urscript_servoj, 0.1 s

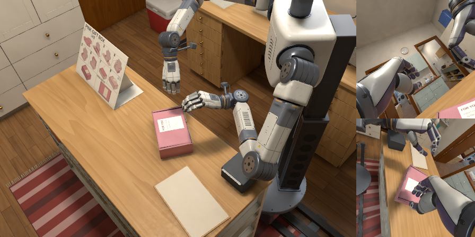R joints 92 27 -108 91 -66 47 136, 515 -12 1038, 1 -9 -100, -10 99 -9, 21, tips 15 29 124, 21 65 126, 4 65 126, -13 65 122, -28 67 109. L joints 24 39 -79 128 109 97 -95, 460 154 1089, 86 25 -44, -42 -12 -90, 15, tips 15 -31 124, 21 -62 125, 4 -62 125, -12 -63 122, -27 -65 109. Torso joints 831. Base. Camera 359 1047 2092, 10 -64 -77, -100 -7 -7
servoj([1.6007, 0.4679, -1.8796, 1.5819, -1.1594, 0.8260, 2.3792]) # right
rq_move(201) # right
set_thumb([0.015, 0.029, 0.124]) # right
set_index([0.021, 0.065, 0.126]) # right
set_middle([0.004, 0.065, 0.126]) # right
set_ring([-0.013, 0.065, 0.122]) # right
set_little([-0.028, 0.067, 0.109]) # right
servoj([0.4214, 0.6836, -1.3755, 2.2342, 1.9094, 1.6880, -1.6507]) # left
rq_move(214) # left
set_thumb([0.015, -0.031, 0.124]) # left
set_index([0.021, -0.062, 0.125]) # left
set_middle([0.004, -0.062, 0.125]) # left
set_ring([-0.012, -0.063, 0.122]) # left
set_little([-0.027, -0.065, 0.109]) # left
set_torso([0.831])
set_base([0.000, 0.000, 0.0000])

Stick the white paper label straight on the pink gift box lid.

servoj([1.6339, 0.5448, -1.8573, 1.6108, -1.1220, 0.8880, 2.3365]) # right
set_index([0.021, 0.064, 0.126]) # right
servoj([0.4215, 0.6832, -1.3749, 2.2331, 1.9105, 1.6882, -1.6508]) # left
rq_move(213) # left
set_index([0.021, -0.062, 0.126]) # left
set_base([0.000, 0.000, 0.0001])
